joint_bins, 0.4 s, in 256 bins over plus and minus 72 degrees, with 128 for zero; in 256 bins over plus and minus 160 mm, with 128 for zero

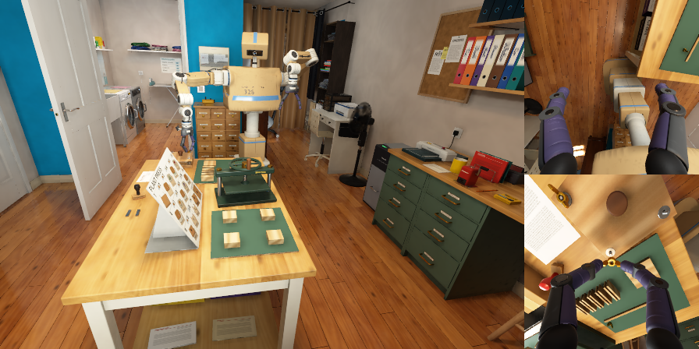R joints 89 69 -115 83 -64 3 -26, 336 -534 924, 0 0 -100, -65 76 0, 25, tips 0 -21 146, 0 21 146. L joints 124 10 -105 90 -82 33 -102, 389 128 1183, 0 0 -100, 0 -100 0, 126, tips 0 75 146, 0 -74 147. Torso joints 617. Base. Camera 1916 -645 1464, -85 33 -41, 34 94 5

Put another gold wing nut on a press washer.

126 127 128 127 130 128 128 21 128 128 128 128 128 128 128 128 128 128 128 128 128 255 128 128 128 128 128 128 128 128 128 128
